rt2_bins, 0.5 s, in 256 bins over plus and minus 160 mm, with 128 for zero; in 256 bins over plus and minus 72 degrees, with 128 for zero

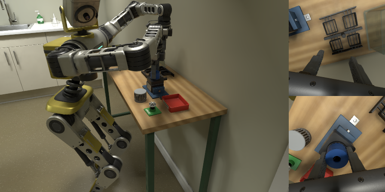R 370 48 95, 0 0 -100, 16 99 0, 45. L 392 254 165, 0 0 -100, 0 100 0, 60. Base. Camera 482 -887 483, -16 86 -48, 99 17 -2

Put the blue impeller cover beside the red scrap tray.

0 128 128 128 128 128 223 174 128 128 128 128 128 128 116 128 128 128
